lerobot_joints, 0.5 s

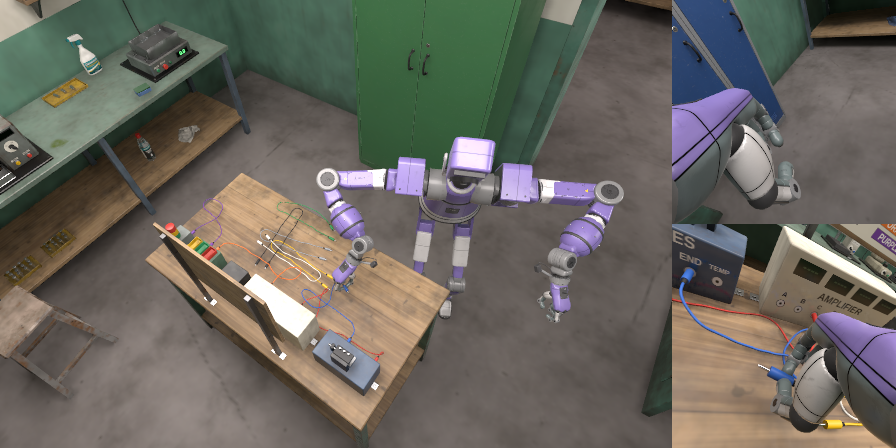R joints 75 90 -78 131 25 -71 112, 406 -404 877, 14 2 -99, 66 -74 9, 0, tips 18 36 105, 19 56 108, 7 45 63, -10 43 56. L joints 86 97 -75 132 48 -51 82, 422 351 943, 10 -22 -97, -91 -42 0, 11, tips 17 -28 106, 18 -66 108, 7 -43 74, -10 -40 66. Torso joints 425. Base. Camera 1159 -169 2427, -56 -17 -81, -19 98 -8
{"right_j1.pos": 75.2, "right_j2.pos": 90.4, "right_j3.pos": -77.9, "right_j4.pos": 131.0, "right_j5.pos": 24.6, "right_j6.pos": -70.6, "right_j7.pos": 111.5, "right_grip.pos": 0, "right_thumb_x.pos": 18.3, "right_thumb_y.pos": 36.0, "right_thumb_z.pos": 105.3, "right_index_x.pos": 18.6, "right_index_y.pos": 55.7, "right_index_z.pos": 107.6, "right_middle_x.pos": 6.8, "right_middle_y.pos": 44.8, "right_middle_z.pos": 63.0, "right_ring_x.pos": -9.9, "right_ring_y.pos": 42.8, "right_ring_z.pos": 56.0, "left_j1.pos": 85.9, "left_j2.pos": 97.2, "left_j3.pos": -74.9, "left_j4.pos": 132.4, "left_j5.pos": 48.1, "left_j6.pos": -51.0, "left_j7.pos": 82.2, "left_grip.pos": 12, "left_thumb_x.pos": 17.3, "left_thumb_y.pos": -28.3, "left_thumb_z.pos": 106.1, "left_index_x.pos": 17.5, "left_index_y.pos": -65.8, "left_index_z.pos": 107.6, "left_middle_x.pos": 6.6, "left_middle_y.pos": -43.3, "left_middle_z.pos": 74.2, "left_ring_x.pos": -9.8, "left_ring_y.pos": -40.0, "left_ring_z.pos": 66.1, "t1.pos": 425.1, "forward.pos": 0.0, "left.pos": 0.0, "turn_left.pos": 0.0}

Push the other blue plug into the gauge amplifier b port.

{"right_j1.pos": 76.4, "right_j2.pos": 82.5, "right_j3.pos": -74.8, "right_j4.pos": 124.8, "right_j5.pos": 30.2, "right_j6.pos": -88.8, "right_j7.pos": 122.9, "right_grip.pos": 0, "right_thumb_x.pos": 21.0, "right_thumb_y.pos": 53.1, "right_thumb_z.pos": 95.3, "right_index_x.pos": 23.2, "right_index_y.pos": 37.8, "right_index_z.pos": 94.7, "right_middle_x.pos": 6.8, "right_middle_y.pos": 44.8, "right_middle_z.pos": 62.9, "right_ring_x.pos": -9.8, "right_ring_y.pos": 42.0, "right_ring_z.pos": 56.7, "left_j1.pos": 85.9, "left_j2.pos": 97.2, "left_j3.pos": -74.9, "left_j4.pos": 132.4, "left_j5.pos": 48.1, "left_j6.pos": -51.0, "left_j7.pos": 82.2, "left_grip.pos": 12, "left_thumb_x.pos": 17.3, "left_thumb_y.pos": -27.7, "left_thumb_z.pos": 106.5, "left_index_x.pos": 17.5, "left_index_y.pos": -65.7, "left_index_z.pos": 107.6, "left_middle_x.pos": 6.6, "left_middle_y.pos": -43.9, "left_middle_z.pos": 73.5, "left_ring_x.pos": -9.7, "left_ring_y.pos": -39.9, "left_ring_z.pos": 65.9, "t1.pos": 425.1, "forward.pos": 0.0, "left.pos": 0.1, "turn_left.pos": 0.0}
